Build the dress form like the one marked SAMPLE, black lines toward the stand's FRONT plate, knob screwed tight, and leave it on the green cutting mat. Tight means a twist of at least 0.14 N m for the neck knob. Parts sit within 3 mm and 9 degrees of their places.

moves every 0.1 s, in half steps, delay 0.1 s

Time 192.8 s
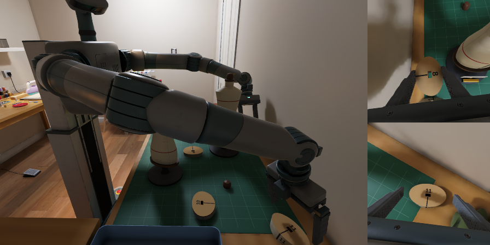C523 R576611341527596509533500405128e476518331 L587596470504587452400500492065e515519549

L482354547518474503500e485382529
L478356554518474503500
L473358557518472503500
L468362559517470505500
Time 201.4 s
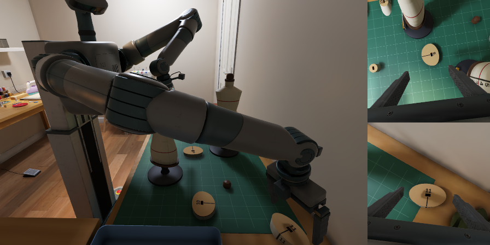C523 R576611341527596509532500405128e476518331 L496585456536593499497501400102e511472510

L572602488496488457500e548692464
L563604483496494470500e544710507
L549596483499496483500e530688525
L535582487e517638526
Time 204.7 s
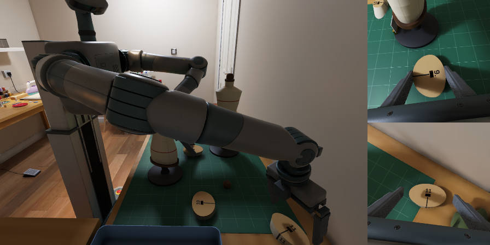C523 R576611341527596509533500405128e476518331 L512620452556583502503500400078e518523510

L494376486500508500500e502402507
L487362480500510500500e498388501
L483356472500514500500e493382502
L480352467500518500500e487378502
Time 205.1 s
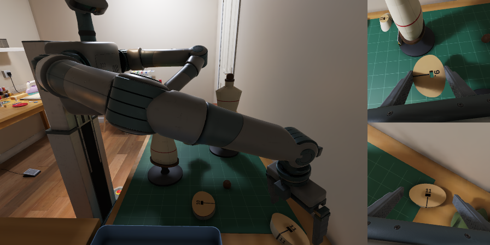C523 R576611341527596509533500405128e476518331 L510599449556583499498500400078e518504510

L478352462500520500500e482380505
L474352459500522500500e477382508
L472354459500524500500e472386511
L471354458500526500500e467388513
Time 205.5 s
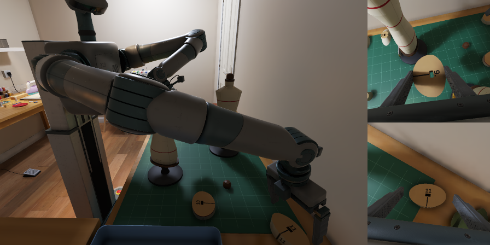C523 R576611341527596509533500405128e476518331 L508578443555583493488500401078e516490510

L469354458500526500500e466394517
L466354459500526500500e461400518
L462356458498524499500e461406520
L460356457498522499500e458410517
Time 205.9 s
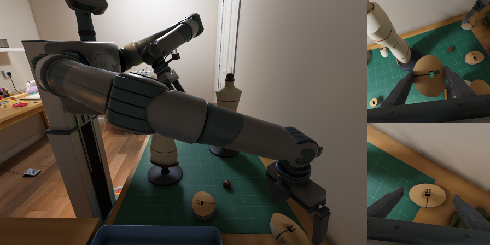C523 R576611341527596509533500405128e476518331 L503553435554583485473500404078e509468513

L456358458498520499500e455416510
L450360456500518500500e454420501
L439370451e449424481
L427384443500508500500
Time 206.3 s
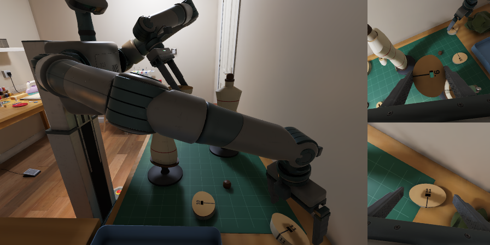C523 R576611341527596509533500405128e476518331 L496531428552583480463500407078e501454513

L417420434
L412456429
L425490436
L444508450
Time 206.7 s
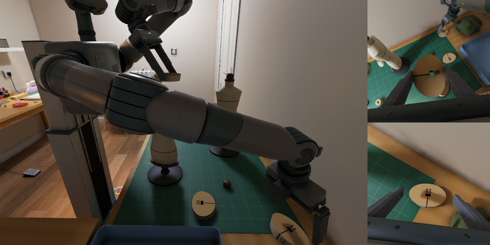C523 R576611341527596509533500405128e476518331 L485521418552583479462501408078e495447504

L467512472
L482508489
hold
hold
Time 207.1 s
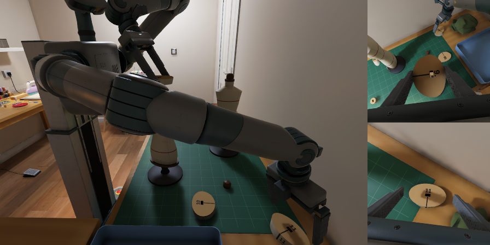C523 R576611341527596509533500405128e476518331 L480523413552583479462500408078e492446494

hold
hold
L497502503
L497504503498502501500
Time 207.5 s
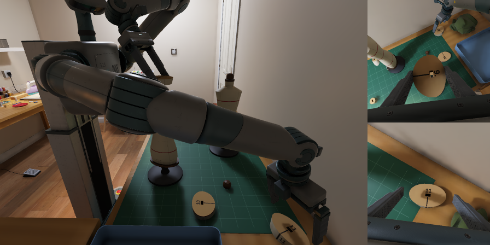C523 R576611341527596509533500405128e476518331 L479523413552583479462500408078e491446494

L497512503
L497518503
L497524503
L497526503
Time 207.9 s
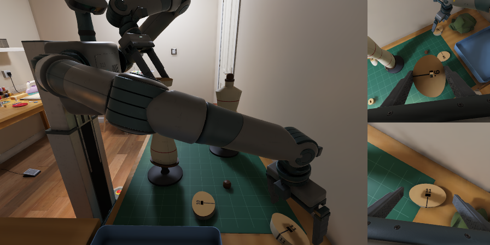C523 R576611341527596509533500405128e476518331 L479525413551583477461499408078e492447494

L497526503
L497528503
L497532503
L499542504
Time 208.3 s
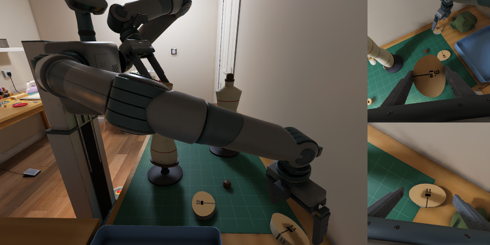C523 R576611341527596509533500405128e476518331 L479530413551583477461499408078e494449493

L499560502e515530477
L498582501e518542468
L498604501e521556458
L498620501e525570451
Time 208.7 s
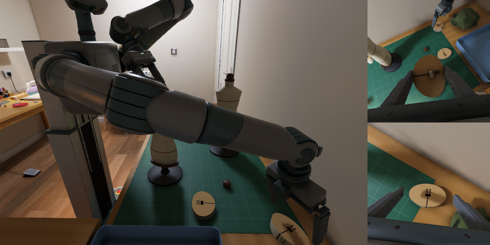C523 R576611341527596509533500405128e476518331 L479540413551583478461499408078e495453489

L498616501e524572453
L497602503e521566458
L497578503e515554469
L497554503e511540478
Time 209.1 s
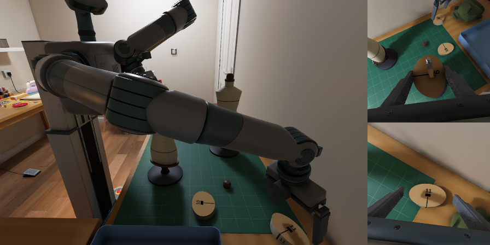C523 R576611341527596509533500405128e476518331 L479558413551583477461499408078e499463481

L497530503
hold
L497504503
L498500501
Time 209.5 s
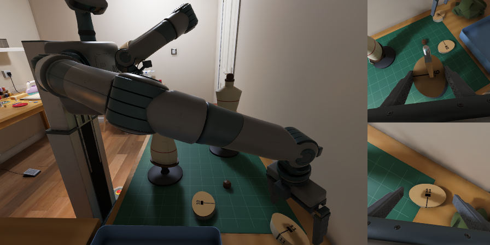C523 R576611341527596509533500405128e476518331 L479563413551583477461499408078e500468478

hold
hold
L498500501499500502526
hold
hold
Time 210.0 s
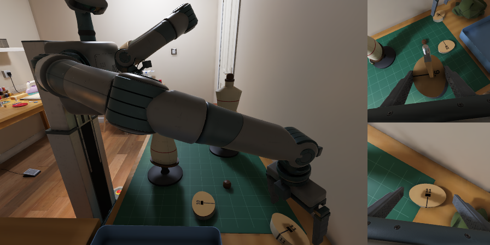C523 R576611341527596509533500405128e476518331 L479563413551583478461499408102e500468478

hold
L492492506
L480480511
L475460514500502500500
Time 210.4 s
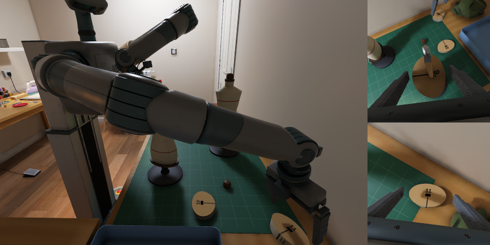C523 R576611341527596509533500405128e476518331 L479563413550583477461499408104e500468478

L476438510501508502500
L501424496503518503500
L538422476505526506500e520474581
L574432455504532507500e532494591
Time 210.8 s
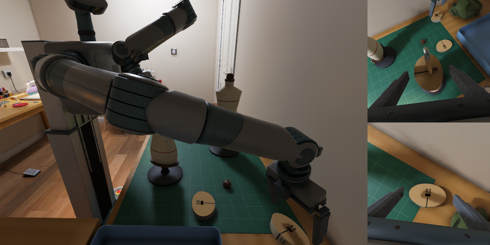C523 R576611341527596509533500405128e476518331 L477554413548584476456499410104e500462485

L598446437506536508500
L607464427504542507500
L609482419504546507500
L603504418505548506500
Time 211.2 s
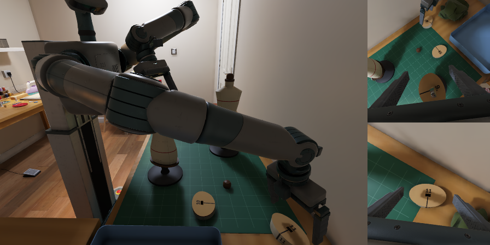C523 R576611341527596509533500405128e476518331 L489547405540587471442500419104e504464494

L593526417505548504500
L582546418504550501500
L569564420502550501500e527588479
L555578424498550499500
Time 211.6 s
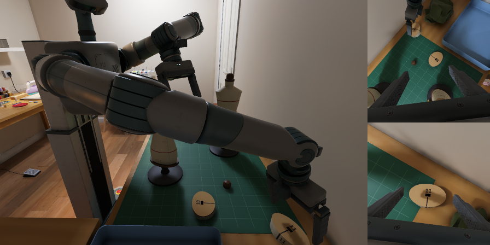C523 R576611341527596509533500405128e476518331 L505549392528589465423500437104e509474496

L544590429496550499500
L530602434495550496500
L520614437493550496500
L511624441491550495500
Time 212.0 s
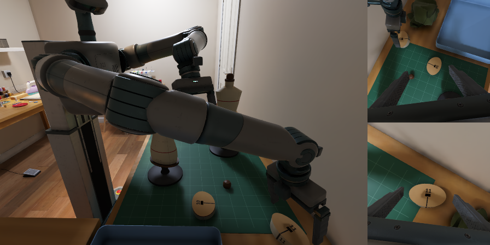C523 R576611341527596509533500405128e476518331 L514562381517589458408499460104e513489493

L504630445488548497500
L496634449488544497500
L490636455488542497500
L486634463488538499500
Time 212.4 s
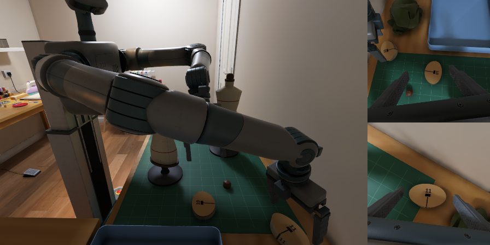C523 R576611341527596509533500405128e476518331 L516582371507587451401499485104e514508489

L484630470490534499500e483614478
L485614479492528500500
L487590488492520500500
L491560495494514498500
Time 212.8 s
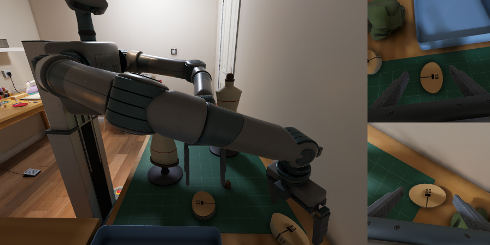C523 R576611341527596509533500405128e476518331 L515603366497584446400499505104e512526485

L494534500
hold
L498502501
hold
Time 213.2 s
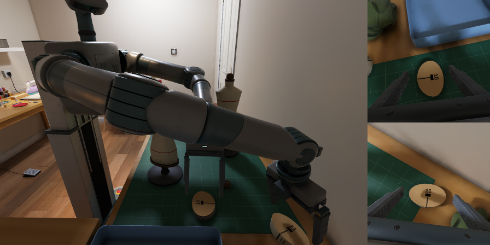C523 R576611341527596509533500405128e476518331 L514611365494583444401500511104e511533485

hold
L499516502
L499536502
L499554502
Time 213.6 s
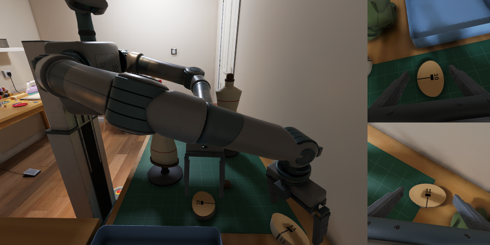C523 R576611341527596509533500405128e476518331 L514613365494583444401500511104e511535484

L498560501
L499552502
L497540503
L499522502
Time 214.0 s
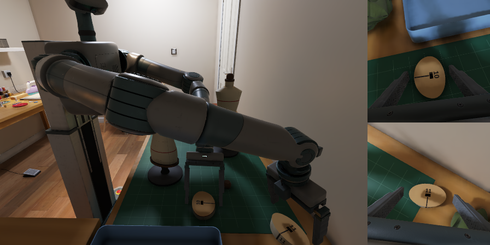C523 R576611341527596509533500405128e476518331 L514622364494583444401500511104e509541483

hold
hold
L499500504500500500460
L499498504500500500460
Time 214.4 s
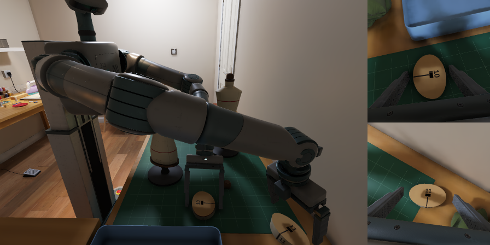C523 R576611341527596509533500405128e476518331 L514624364494583444401500511104e508542483

L499498504500500500460
L499498502500500500490
L499494502500500500490
L498480501500500500490
L497460503500498500500
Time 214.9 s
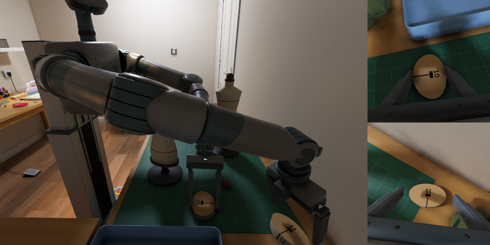C523 R576611341527596509533500405128e476518331 L514624365494583444401500511080e508542483

L496430505500492500500
L495402511502486501500
L491378516502478501500
L487364523504472499500
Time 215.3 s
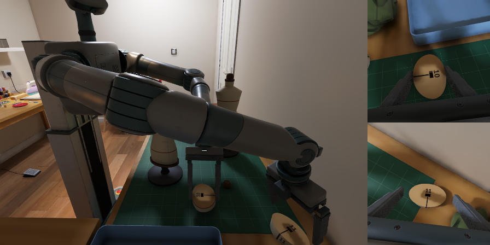C523 R576611341527596509533500405128e476518331 L514613365496583445400500507080e511536484

L483356530504466499500
L480354534504462501500e515382519
L479354538504458501500
L476356539504456501500
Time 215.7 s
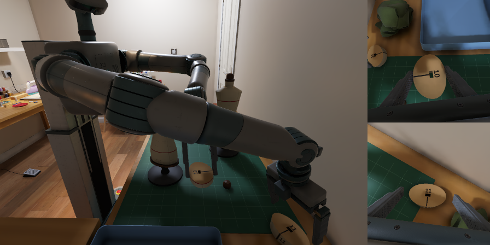C523 R576611341527596509533500405128e476518331 L512591369507584446401500488080e514518488

L475358543502452501500
L474362545502450501500
L474364545502448501500e483390501
L474368547502448501500e476388497
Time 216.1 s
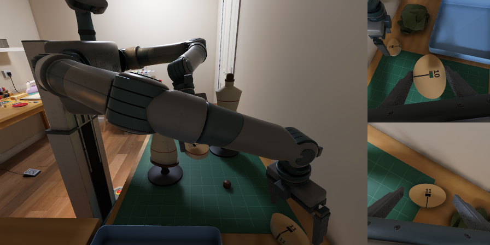C523 R576611341527596509533500405128e476518331 L507566376521585452409500460080e514495490

L471370548500448500500
L469370549500448500500
L463370554498450499500
L460370559498450499500
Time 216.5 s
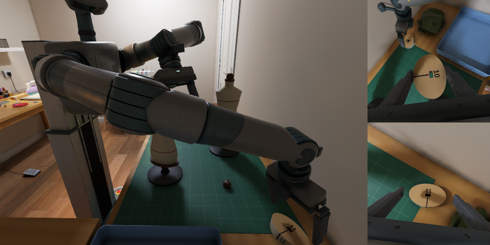C523 R576611341527596509533500405128e476518331 L504548382533585458421500438080e510482490

L454372566499450498500
L448378572499452498500e448392506
L436392583499454498500
L427412593499458498500
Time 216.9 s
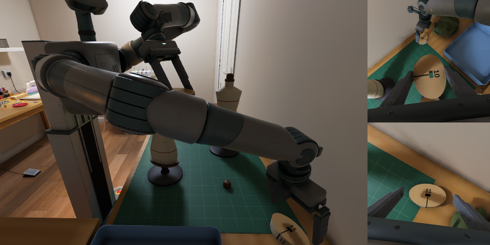C523 R576611341527596509533500405128e476518331 L496528392543584468440500420080e503465491

L423448600499462498500
L423482598499468498500
L436508583501478498500
L453520561
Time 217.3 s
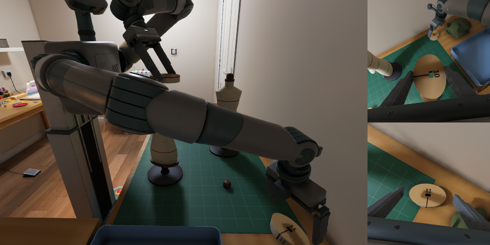C523 R576611341527596509533500405128e476518331 L484520407551583476458499409080e496451493

L470518537
L484510520
hold
hold
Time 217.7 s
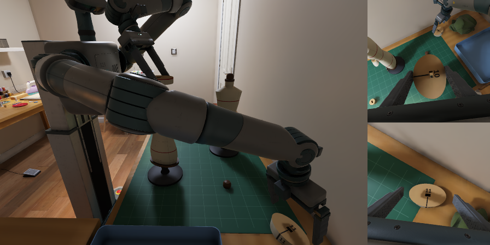C523 R576611341527596509533500405128e476518331 L479523412552583478461500408080e494449493

hold
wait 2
R498516501500498500500 L499502502
R495536503500496500500 L499506502502500501500
R495558503 L499514502
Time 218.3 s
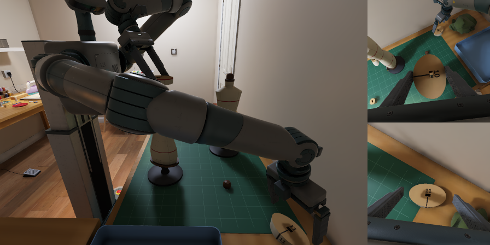C523 R576612341527596509533500406128e477520332 L479523412551583478461500408080e494449493

R497564503 L499518502
R498556501499498498500 L499522504
R498542501 L497524503
R498524501 L497526503
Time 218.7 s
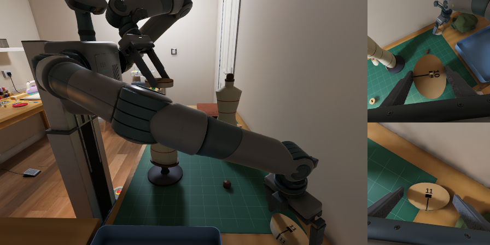C523 R576621341527596510534500406128e477525334 L479526412551583479461501408080e495450492

R498510501500500500500 L497526503
L497528503
R497500503500500500460 L497534503
R497498503500500500460 L498550501
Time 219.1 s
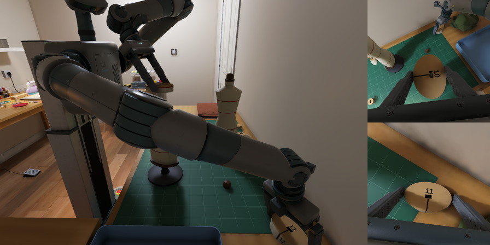C523 R576624341527596510535500406128e478527334 L479531412551583479461501408080e496453490

R497498503500500500460 L498566501e513534477
R498496501500500500490 L498588501e516546467
R498496501500500500490 L497602503e518556461
R498496501500500500490 L497602503e519560462
